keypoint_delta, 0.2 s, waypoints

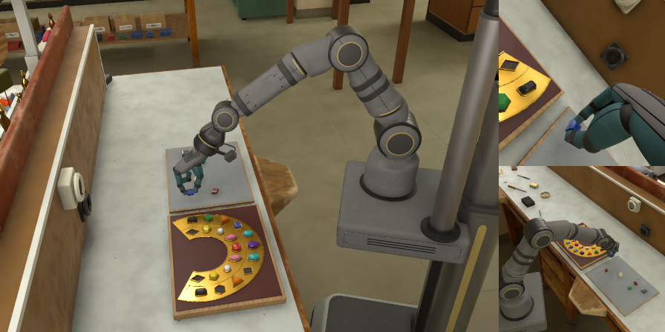R -170 759 989, -1 100 0, -96 -1 -27, 5, tips 13 26 104, 13 51 106, 5 37 55. Base. Camera 808, -1 57 82, 100 3 0

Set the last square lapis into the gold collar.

R530494449496501497506501501t500507498i501493498m500500500 B500500500
